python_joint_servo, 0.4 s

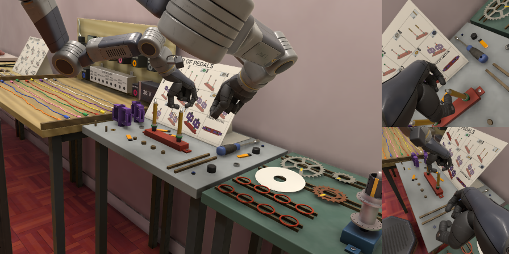R joints 93 68 -104 95 112 -65 -39, 354 -280 179, -31 36 -88, 76 65 0, 11, tips 18 29 106, 18 65 108, 7 43 74, -10 40 66, -21 39 60. L joints -1 34 -63 88 -2 -82 55, 461 -74 134, 3 4 -100, -98 17 -2, 12, tips 18 -28 107, 18 -65 108, 6 -44 67, -10 -42 59, -22 -41 53. Torso joints 691. Base. Camera -260 -757 390, 72 63 -30, 68 -73 9
right.servo_j([1.623, 1.195, -1.814, 1.655, 1.961, -1.133, -0.681])
right.gripper.move(0.011)
right.move_thumb(0.018, 0.029, 0.106)
right.move_index(0.018, 0.065, 0.108)
right.move_middle(0.007, 0.043, 0.074)
right.move_ring(-0.010, 0.040, 0.066)
right.move_little(-0.021, 0.039, 0.060)
left.servo_j([-0.019, 0.594, -1.103, 1.527, -0.039, -1.436, 0.960])
left.gripper.move(0.012)
left.move_thumb(0.018, -0.028, 0.107)
left.move_index(0.018, -0.065, 0.108)
left.move_middle(0.006, -0.044, 0.067)
left.move_ring(-0.010, -0.042, 0.059)
left.move_little(-0.022, -0.041, 0.053)
torso.move(0.691)
base.move(0.000, 0.000, 0.000)

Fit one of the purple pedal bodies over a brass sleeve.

right.move_thumb(0.018, 0.029, 0.107)
right.move_index(0.017, 0.066, 0.108)
right.move_middle(0.007, 0.044, 0.074)
right.move_ring(-0.010, 0.041, 0.066)
left.servo_j([-0.043, 0.649, -1.068, 1.583, 0.005, -1.532, 0.941])
left.gripper.move(0.011)
left.move_thumb(0.018, -0.029, 0.107)
left.move_middle(0.006, -0.043, 0.073)
left.move_ring(-0.010, -0.041, 0.064)
left.move_little(-0.021, -0.039, 0.058)
